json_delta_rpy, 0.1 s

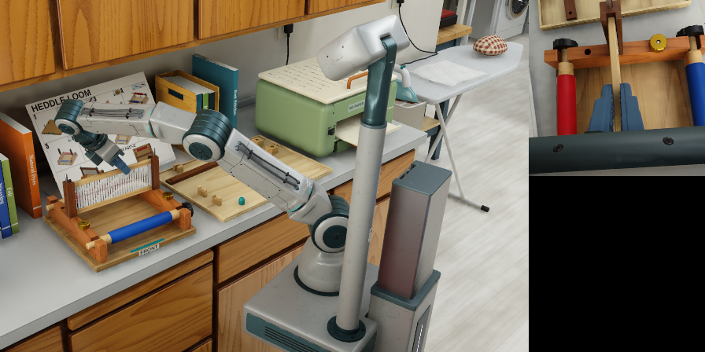R 613 144 165, -16 -56 -81, -96 28 -1, 7. Base. Camera -546 1293 1017, 47 -75 -47, -83 -55 5

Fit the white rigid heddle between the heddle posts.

{"arm": {"position": {"x": 0.1, "y": 0.0, "z": -0.5}, "rotation": {"roll": -0.2, "pitch": 0.0, "yaw": 0.0}, "grip": 0.24}}
